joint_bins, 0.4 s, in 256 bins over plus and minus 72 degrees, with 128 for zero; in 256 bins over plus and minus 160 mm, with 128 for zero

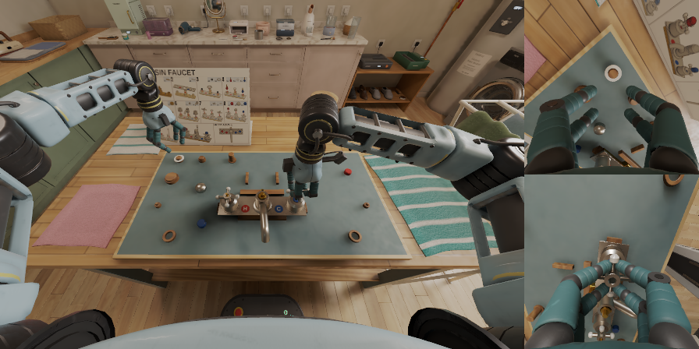R joints 86 39 -81 117 -90 98 69, 399 -102 133, 0 -1 -100, -99 -14 0, 2, tips 19 -6 131, 19 12 130, -19 8 131, -19 -10 130. L joints 101 37 -108 56 -75 86 -21, 601 314 126, -1 -1 -100, 79 -61 0, 38, tips 19 27 131, 19 -27 131, -19 -27 131, -19 27 131. Torso joints 700. Base. Head 0 51. Camera 130 0 534, 63 0 -78, 0 -100 0

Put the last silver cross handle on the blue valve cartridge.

128 128 128 128 128 128 128 0 128 128 128 128 128 128 128 128 128 128 128 128 121 125 128 121 127 123 120 87 128 128 128 128 128 128 128 128 128 128 128 128 128 128 128 128 128 128
